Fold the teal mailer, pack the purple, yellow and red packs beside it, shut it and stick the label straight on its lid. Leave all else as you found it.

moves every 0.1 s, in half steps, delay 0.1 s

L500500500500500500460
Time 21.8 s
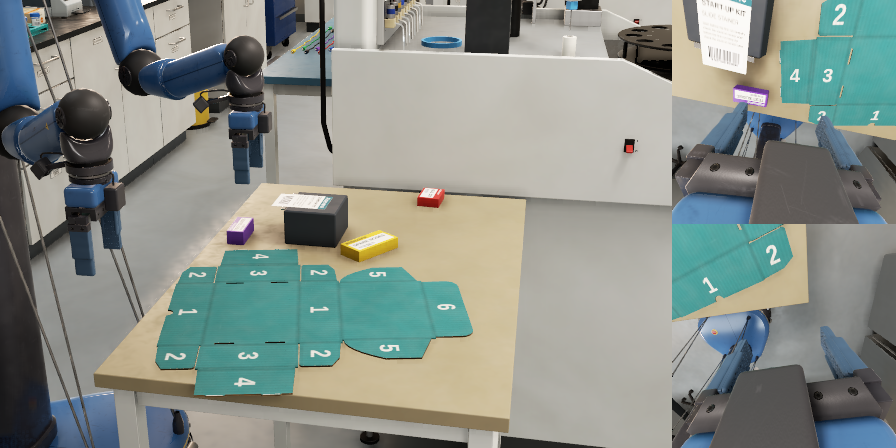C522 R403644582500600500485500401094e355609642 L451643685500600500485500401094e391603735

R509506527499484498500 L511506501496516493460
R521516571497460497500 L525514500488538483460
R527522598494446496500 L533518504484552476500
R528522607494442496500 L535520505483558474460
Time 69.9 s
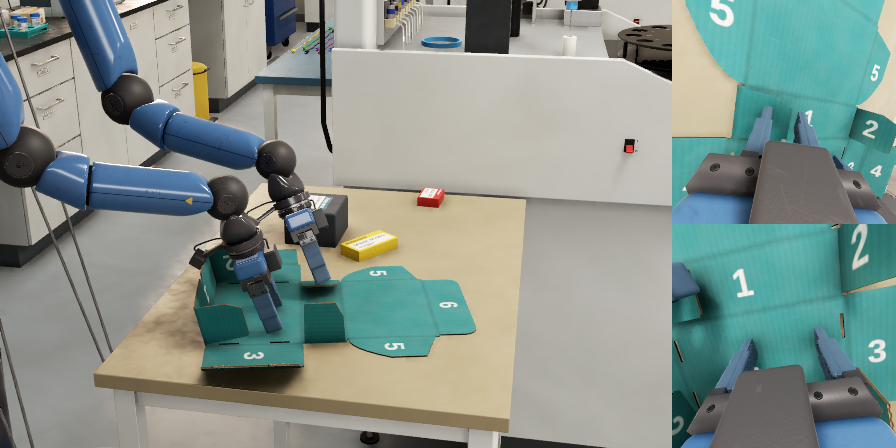C522 R468683609531595502507500400078e375605593 L488675637536589472507467406032e394605682

L500476540530500503500
L501498544533500504500
L503506530521500501500
hold
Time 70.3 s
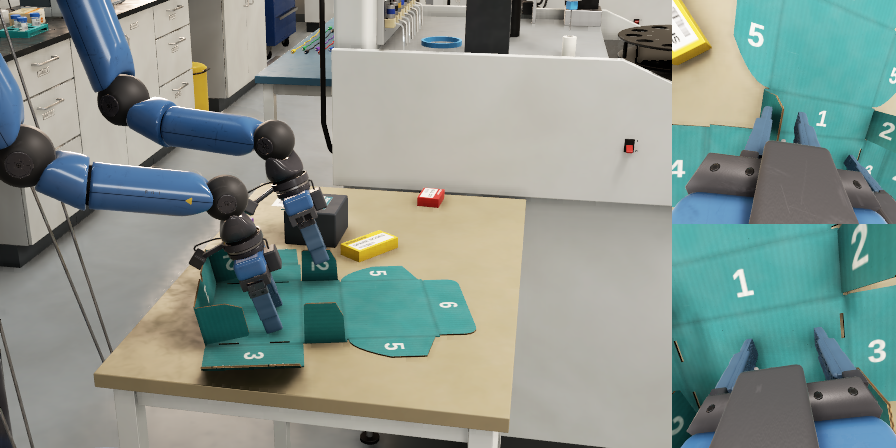C522 R468683609531595502507500400078e375605593 L487671646535593491507488401032e394605682

hold
hold
L504474499515532500540
L502448499527564500540
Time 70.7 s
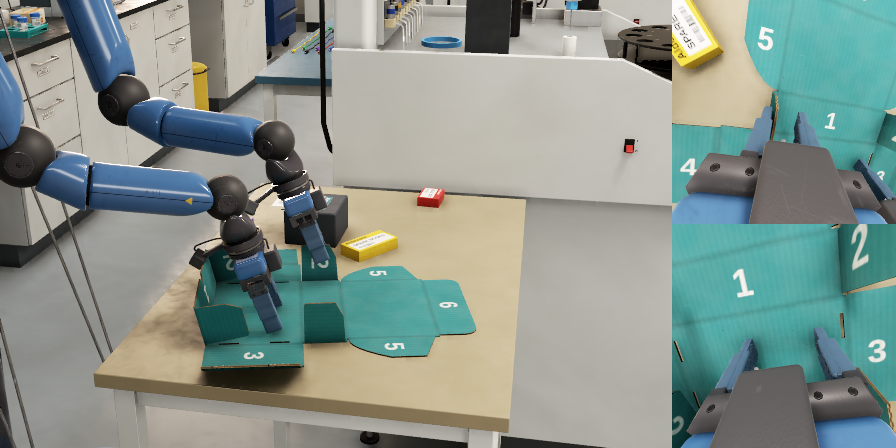C522 R468683609531595502507500400078e375605593 L487670647535593493504491401032e394605682

L500456500532574500540
L497478503532574500540
L494492506531576498540
L492502507533576498536
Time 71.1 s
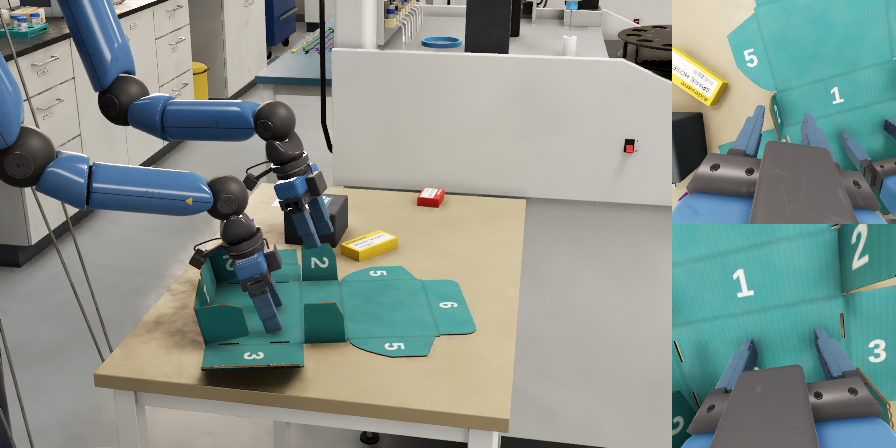C522 R468683609531595502507500400078e375605593 L486662647533594496450513414065e394605682

L492506507533574498500
L492506507531574498500
L494510506529570499500
L496516506527564500500
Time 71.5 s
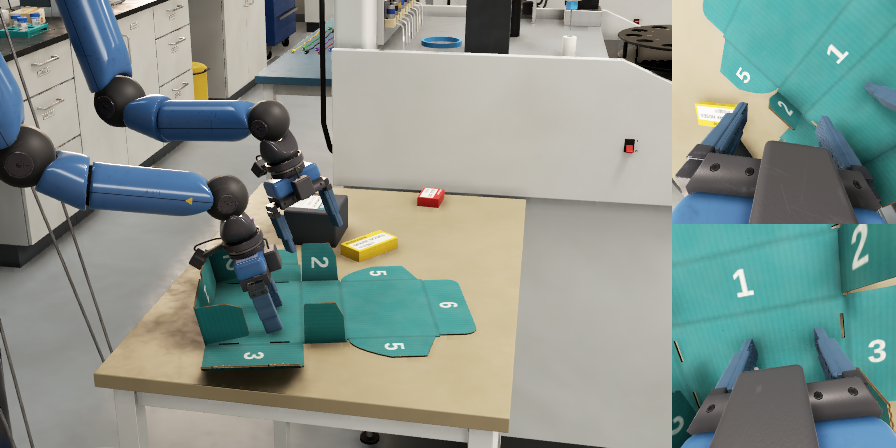C522 R468683609531595502507500400078e375605593 L483662649533594500413530460094e391606682

L504538505521548500500
L509558503513530500500
L504560501506514500500
L493550498
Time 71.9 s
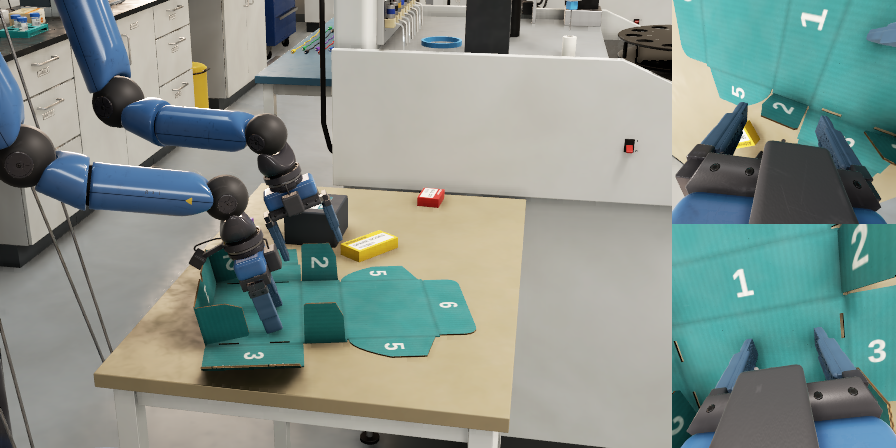C522 R468683609531595502507500400078e375605593 L483671650534594502406534494094e392606682

L480518498499500504500
L472484497499500509500
L463472497500500519500
L459474496500500525500
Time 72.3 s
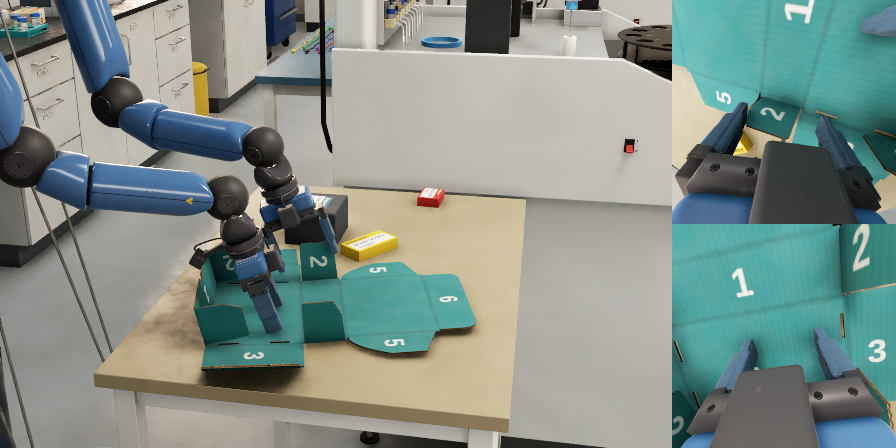C522 R468683609531595502507500400078e375605593 L479672650531595501405531495094e390606682

L457480497499500530500
L453484496498498532500
L451488497498498534500
L449494498500500534500
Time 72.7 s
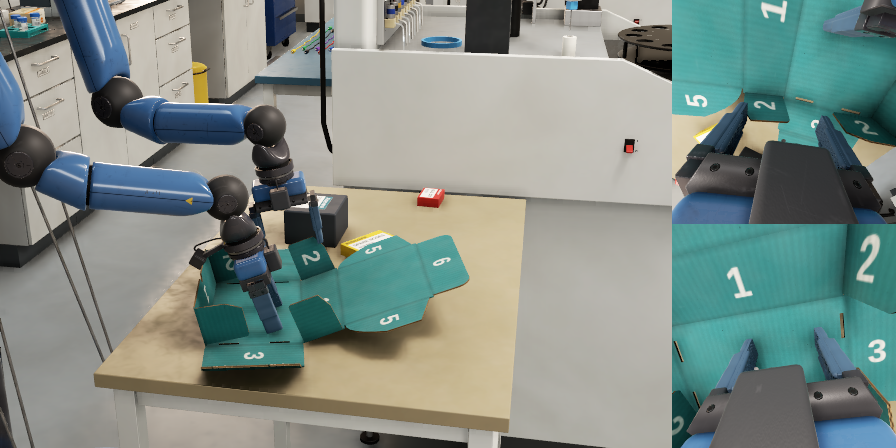C522 R468683609531595502507500400078e375605593 L471665649513599500401513494094e391606682

L449506498499500523500
L451516497
L460524498
L470532499
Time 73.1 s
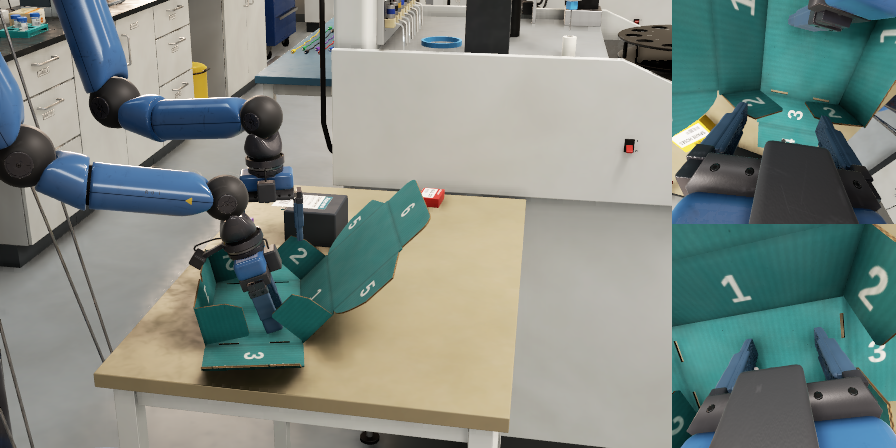C522 R468683609531595502507500400078e375605593 L462663649504600500400504494094e387607683

L483536499
R498512494 L492540501500500513460
R498476494 L496540501500500513460
R501432497 L497542503500500513460
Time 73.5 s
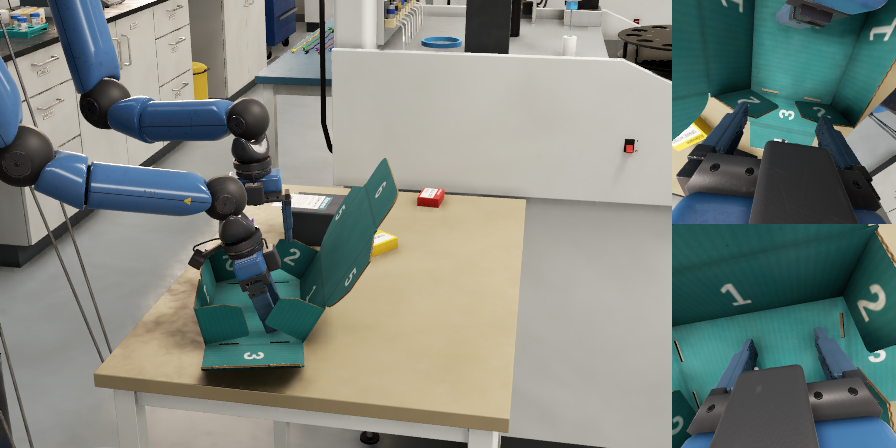C522 R467683609531595502507500400080e373605592 L459664648506600500400506493093e385607684

R508402499 L494546502
R506406492501500502460 L490552503499502517500
R506432460501500504460 L493550504499502517460
R506462427504500505460 L499542504499502515469
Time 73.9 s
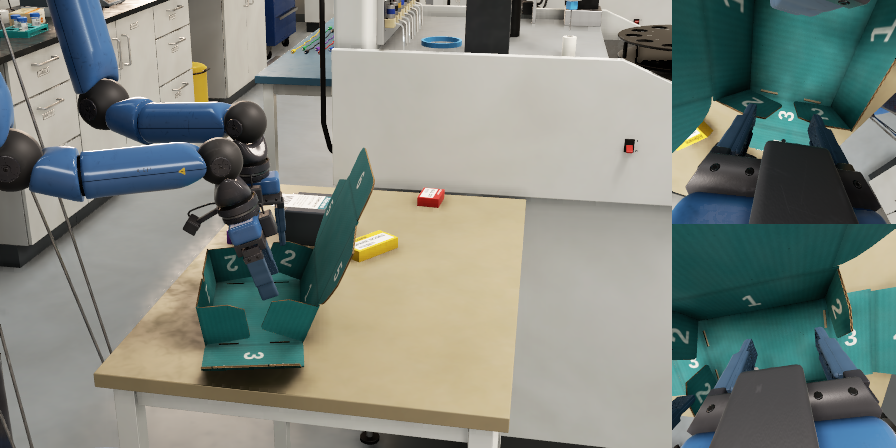C522 R466663607531595503507500400080e370606591 L458666648506600501400506494052e385608684

R504486408504500507500
R502500401504500507464
R498504398506500506500
R498504398506502506500
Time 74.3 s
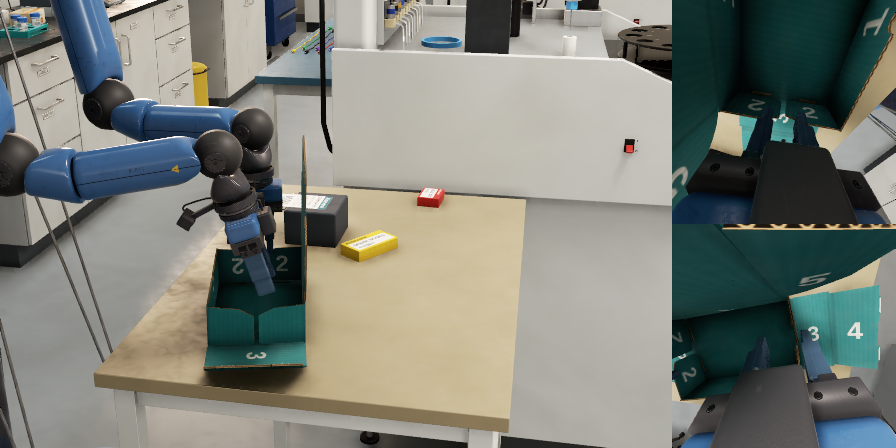C522 R466660586527596506507505400040e371606585 L458668648501600500400501494030e386607684

R501502399504502505500
R501506399504500505500
R502514401504500507500
R502522403504500507500
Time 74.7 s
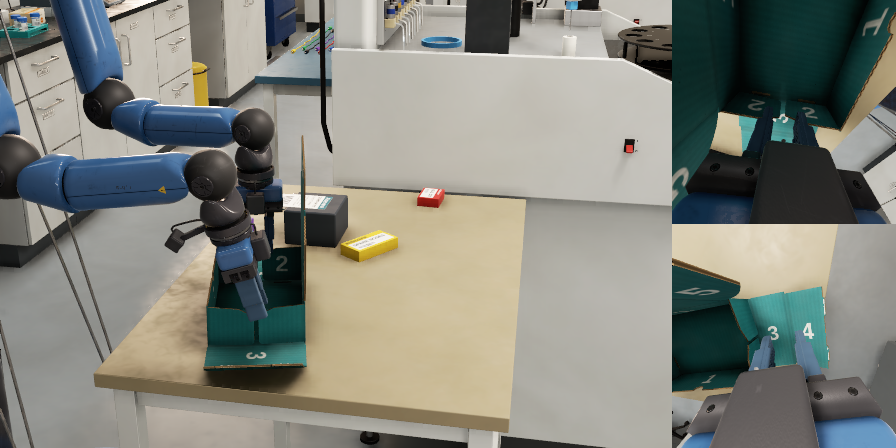C522 R465660564524597511507509401030e376604578 L458668648500600500400500494030e387607683

R506538408504500507500
R508548420504500507500
R507532451502500506500
R506512486
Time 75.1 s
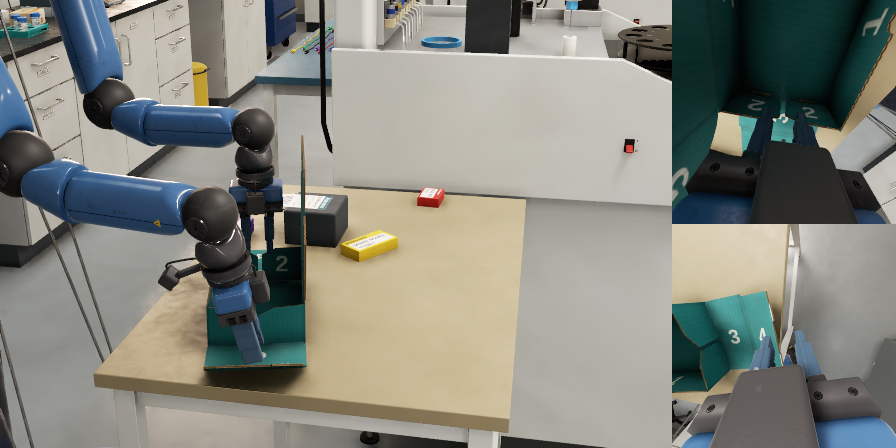C522 R465668545519597515506514401030e384600570 L458669648500600500400500494030e387607684

hold
hold
hold
hold
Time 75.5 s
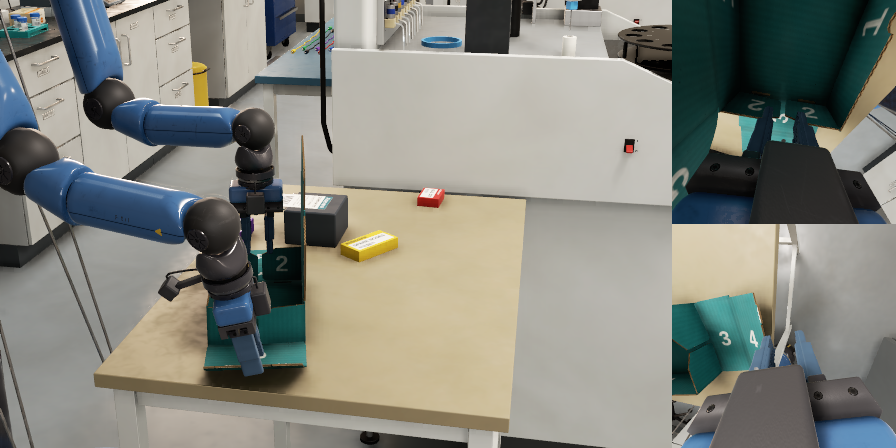C522 R465668545518597514506513401030e384600570 L458669648500600500400500494030e387607683

hold
hold
R508534499498500501500
R510564499494500502500
R506568506
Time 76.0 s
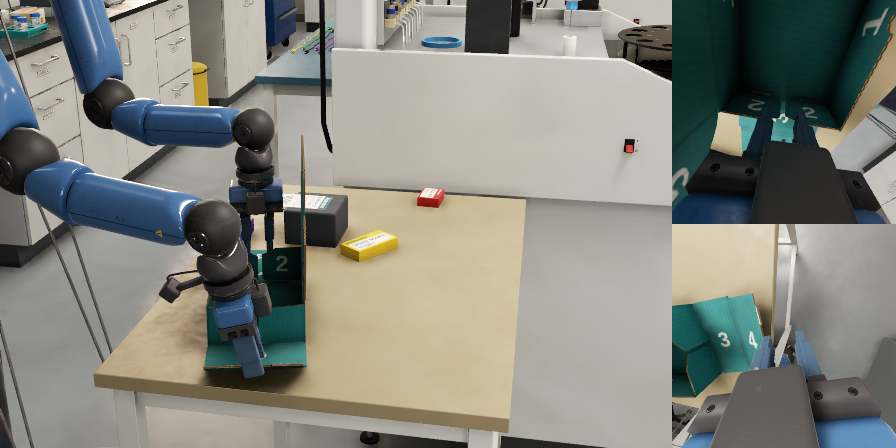C522 R466673544518597513506512401030e386599569 L458669648500600500400500494030e387607683

R505552515497502499500
R504520524499502496500
R502490531499500496500
R501478535
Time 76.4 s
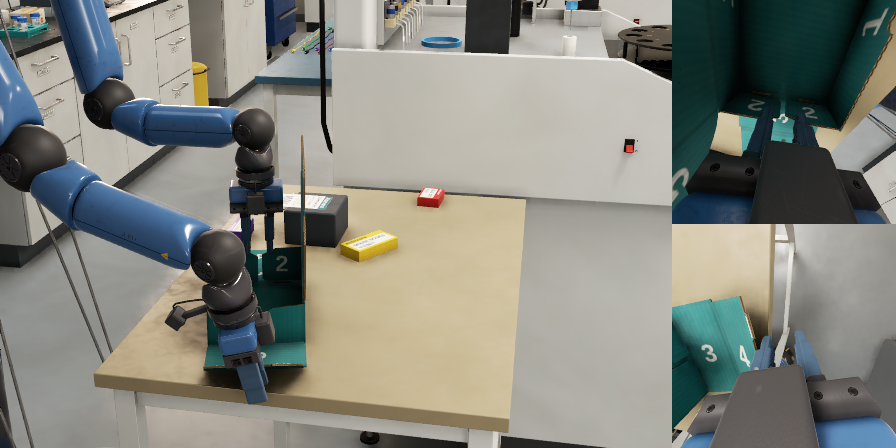C522 R466680548520597511506510401029e384600571 L458669648500600500400500494030e387607683

R500484538
R502502539
R502520539
R501526535499500498500
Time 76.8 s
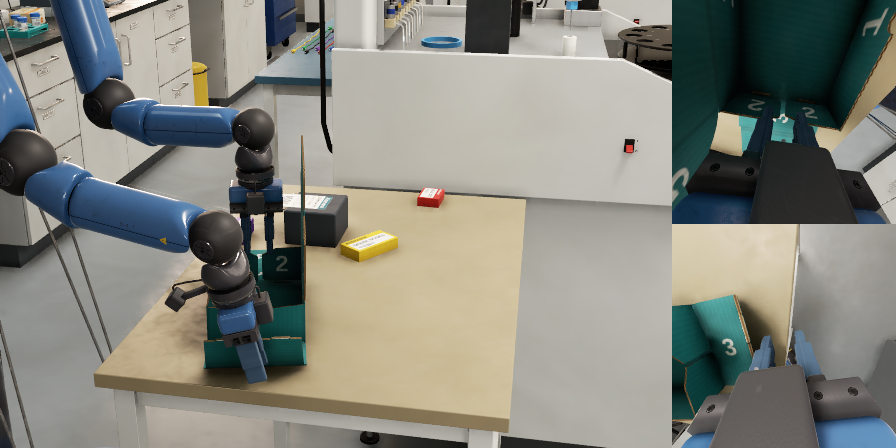C522 R466678556520597511506510401030e381602575 L458669648500600500400500494030e387607683

R502518533499500496500
R502492525496500495500
R503468516496502493500
R501460516496502493500
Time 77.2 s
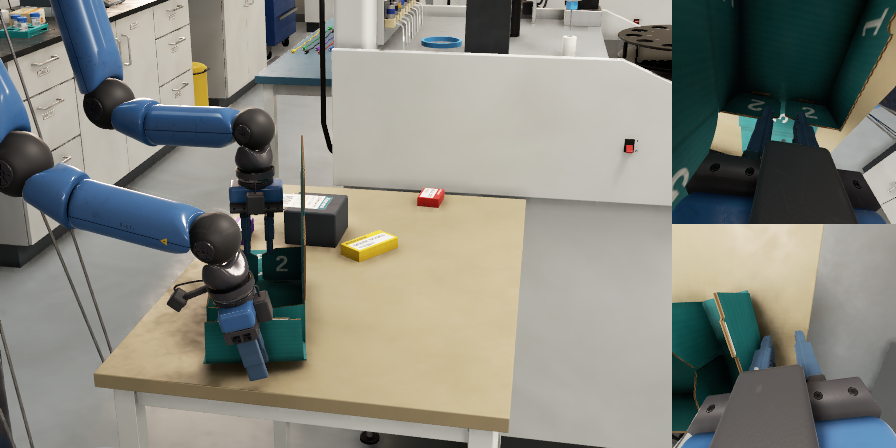C522 R465678562523597509506508401029e376604578 L458669648500600500400500494030e387607684

R503460522496500493500
R503462528495500491500
R503466528497500490517
R502470527498500492500
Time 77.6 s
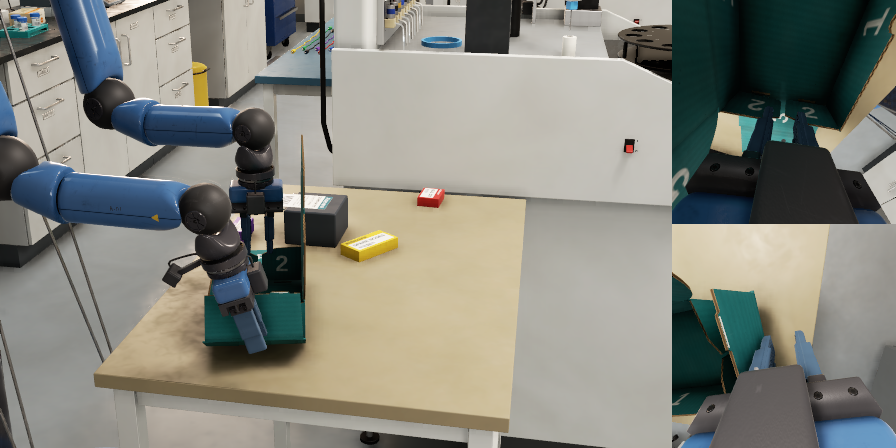C522 R465669567530595505506504400029e369606582 L458669648500600500400500494030e387607684

R504476524496500493534
R504480524496500493500
R504484526498500492536
R504486532
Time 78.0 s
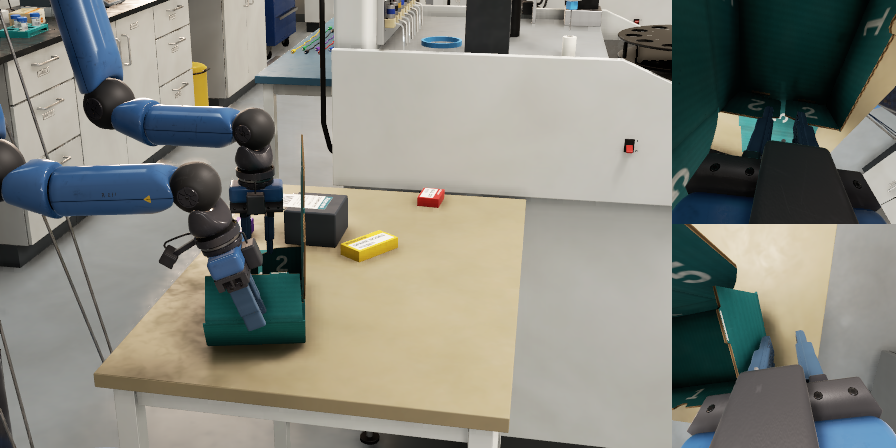C522 R464663572536593502506500400046e365608584 L458669648500600500400500494030e387607683

R503490537499500498500
R503498541
R501506544
R502514539
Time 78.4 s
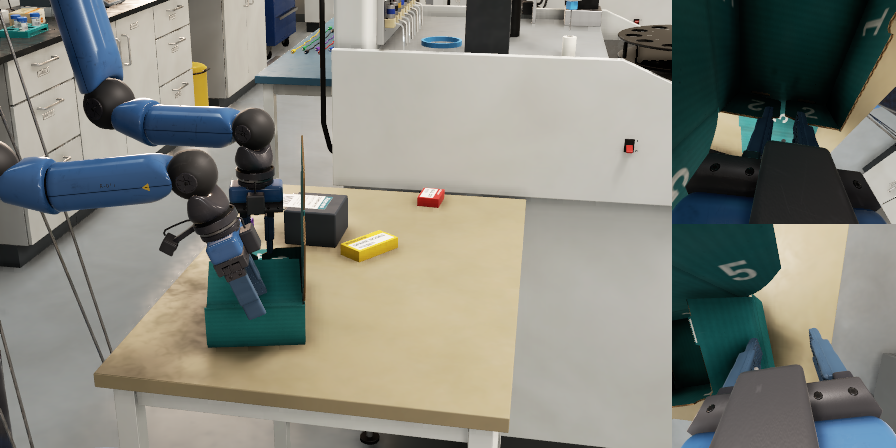C522 R464661580538593502506499400065e363608586 L458669648500600500400500494030e387607683

R502524537501500502497
R501534535502500499500
R502538531501500496489
R502540527502500487500
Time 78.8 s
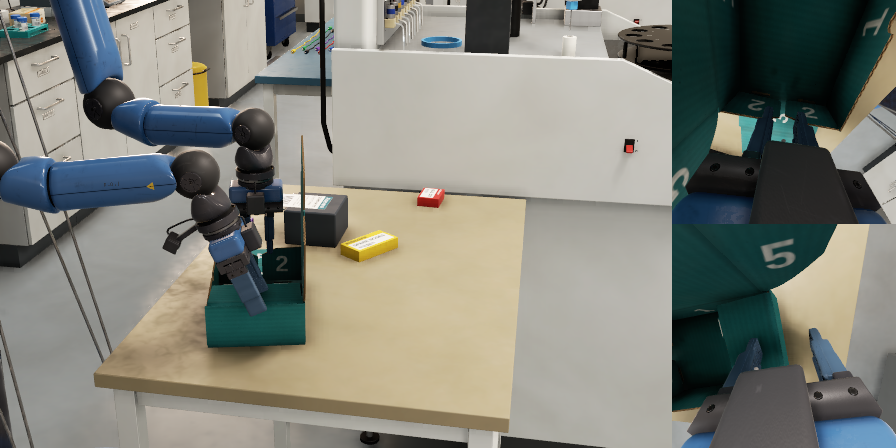C522 R464665588539592502506500400065e361608587 L458668648500600500400500494030e387607683

R504540520501500479479
R507538510500500481500
R509534501500500487489
R513532496501500489500
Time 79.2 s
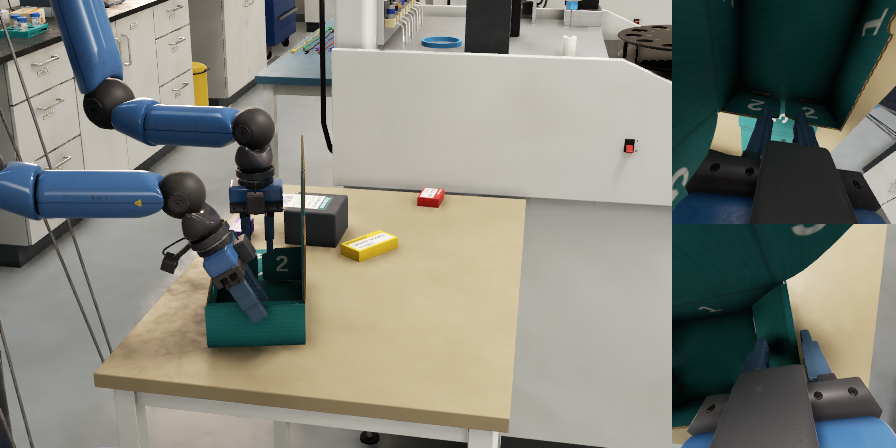C522 R464672592551586503506500400038e356609587 L458668648500600500400500494030e387607683

R514534498501500489487
R515530493499500490500
R513528494499500492490
R512522492501500496494
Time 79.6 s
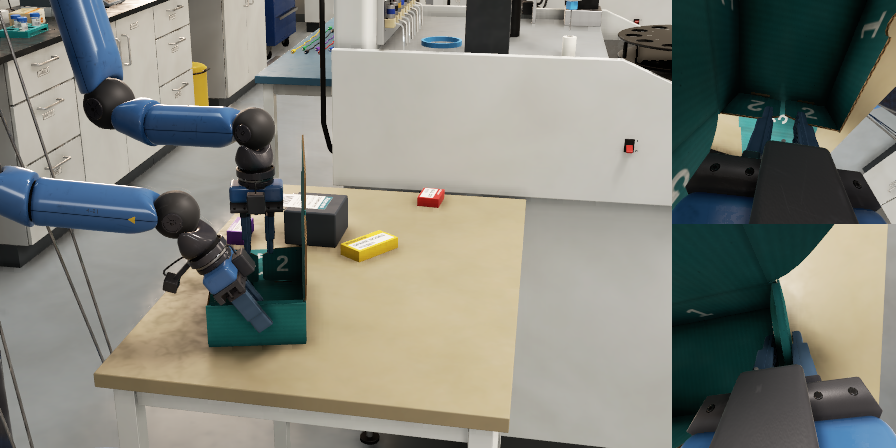C522 R466677590558581503506499400018e356609587 L458668648500600500400500494030e387607683

R507518496500500500484
R507514496
hold
hold
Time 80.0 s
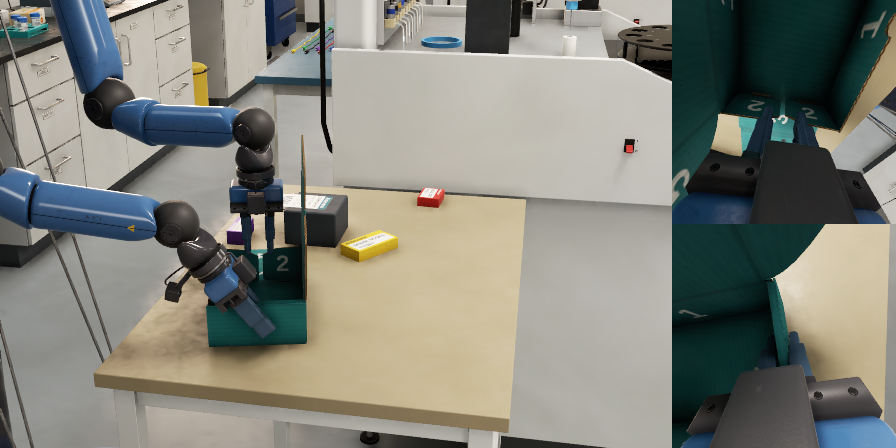C522 R467678590559580504506500400013e356609587 L458668648500600500400500494030e387607683

R506510498498500501500
R506510494487500500500
R505510490477500499500
R507508489473502500500
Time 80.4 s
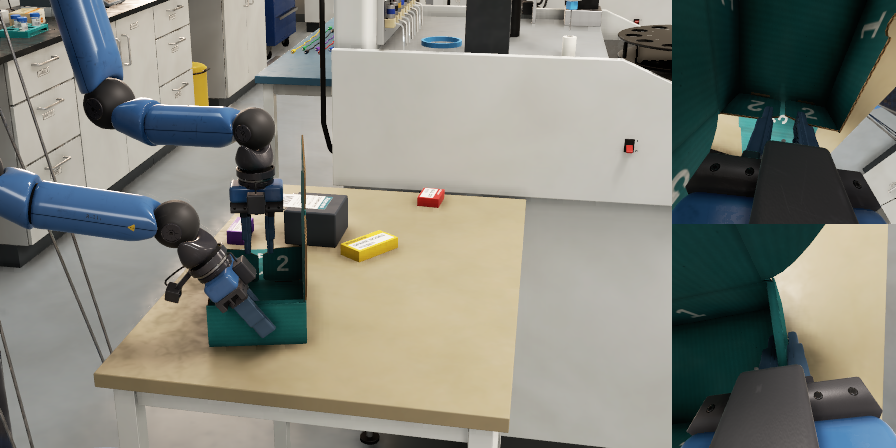C522 R467678589560580500507495400014e356609587 L458668648500600500400500494030e387607683

R506508487473502500500
R507506489479502500500
hold
hold
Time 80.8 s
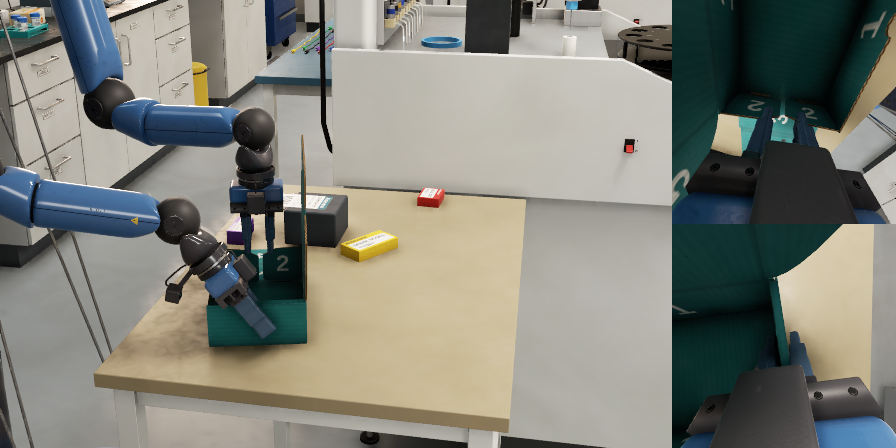C522 R467678589560579493507485401018e356609588 L458668648500600500400500494030e387607683

hold
R505508490490502501510
R505508490490502501506
hold
hold
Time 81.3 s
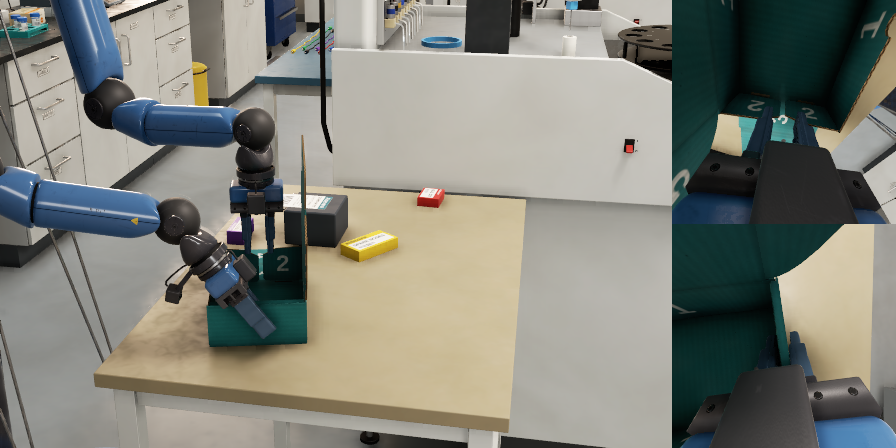C522 R467678589560579493508486401017e356609588 L458668648500600500400500494030e387607683

hold
hold
R505504496494502500500
R504504494492502501500
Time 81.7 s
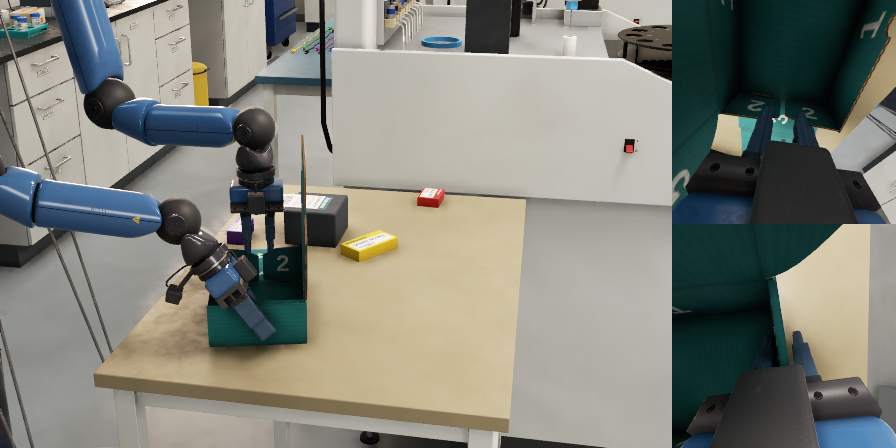C522 R467679588560579490507482402024e356609588 L458668648500600500400500494030e387607683

R504510494
R504518494
R504524494
R504530492
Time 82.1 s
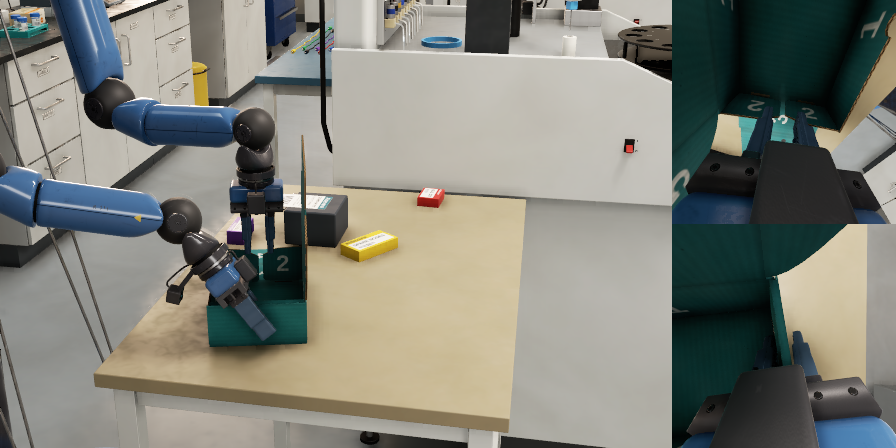C522 R467679588560579488506480402024e357609588 L458668648500600500400500494030e387607683

R504532492
R504534492
R504534492
hold
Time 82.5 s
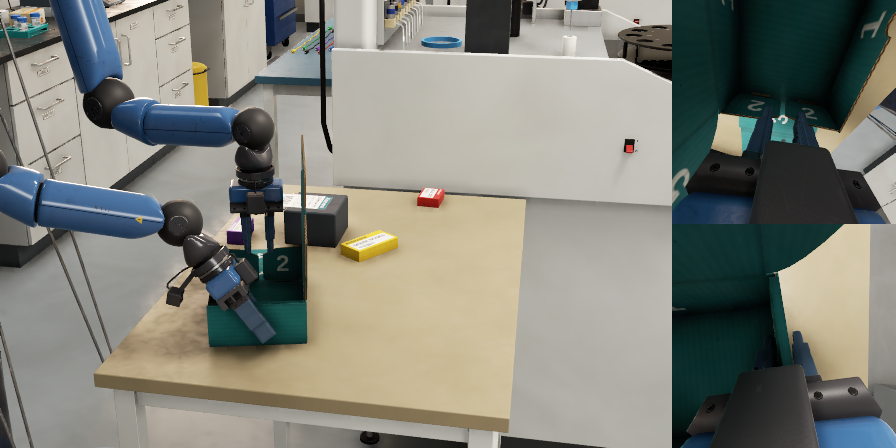C522 R467680588559580488507480402024e358609588 L458668648501600500400501494030e387607683

R506532492
hold
hold
L502502499497476499500
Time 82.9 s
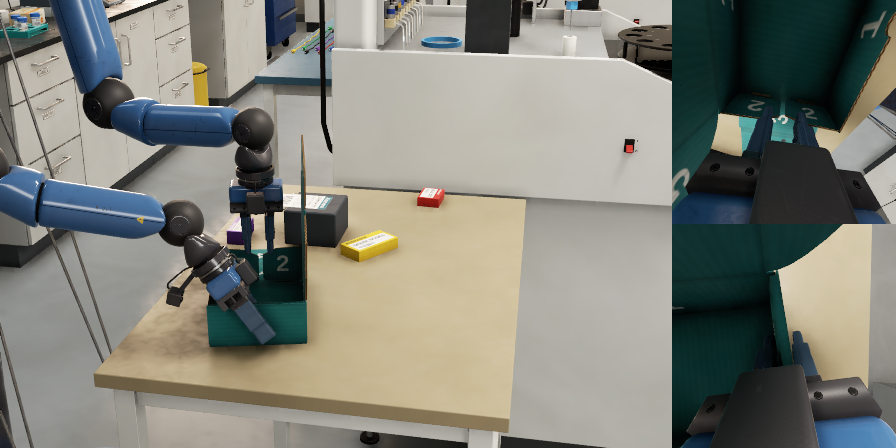C522 R467681588558580487507480402024e358609588 L458668648501600500400501494030e387607683

L504484499492454494500
L506472500491446490500
L508466506491442490540
L506474517489434493540
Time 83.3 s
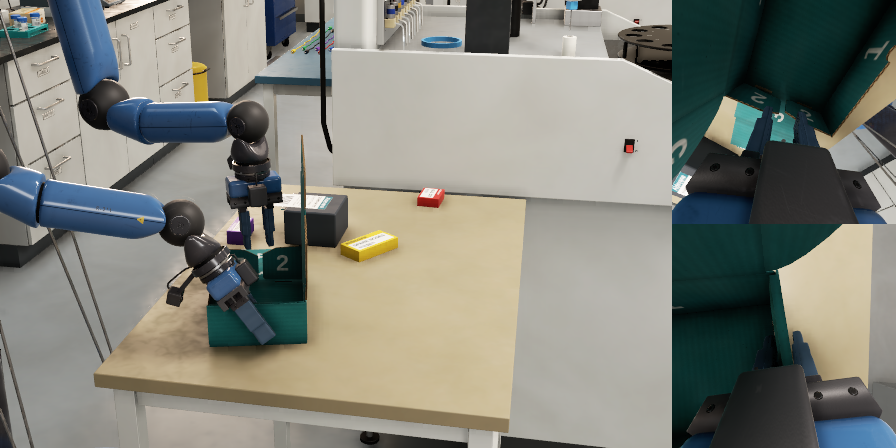C522 R467681588558580488507480402024e358609588 L458664649507600495408505462031e382608686

L507482529489428493540
R506530494 L507490542487424494540
L503496549488422495540
L501502556488420495539
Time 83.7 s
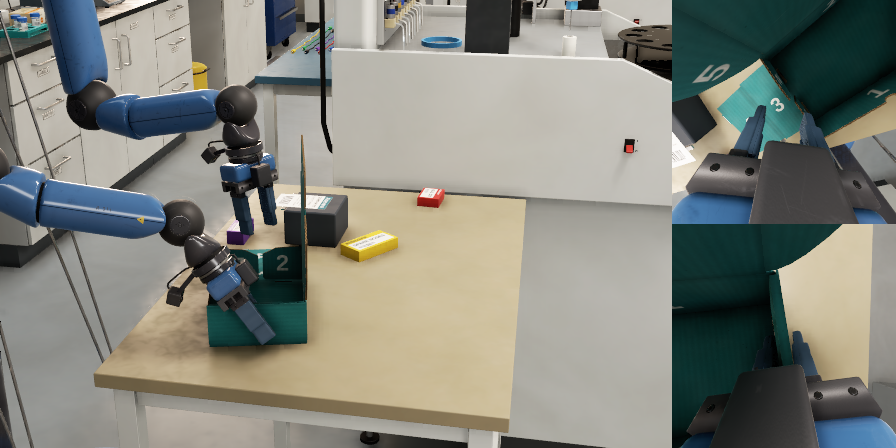C522 R467681588558580488507480402024e358609588 L458659657516598493442504418062e374609690

L502508558489420497500
L503526562490428501500
L504546564491442505500
L503570560495466510500
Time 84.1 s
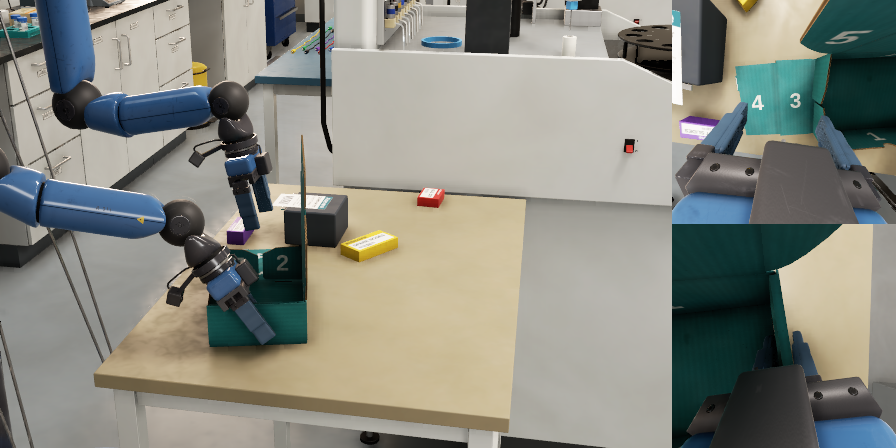C522 R467681588558581488507480402024e358609588 L457662671521598495496496400094e368609693

L503580549498488513500
L505554528
L505520509501502504500
hold
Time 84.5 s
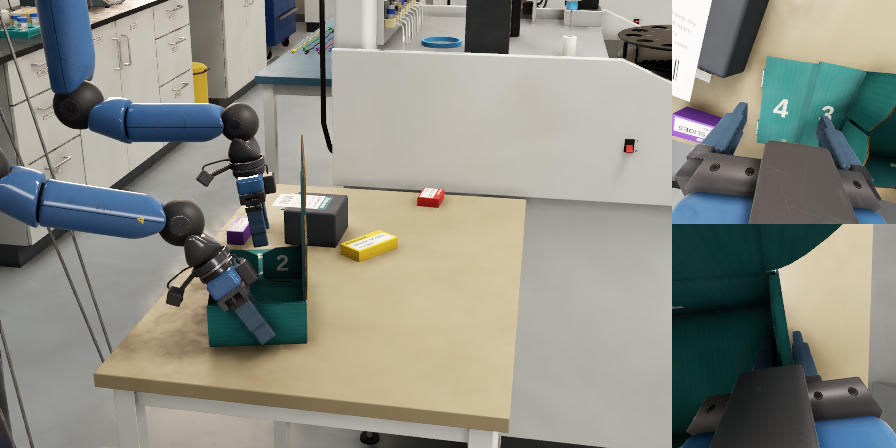C522 R467681588558581488507480402024e358609588 L456675680515599495506494400094e370609692

hold
hold
hold
L508504498
L510504497
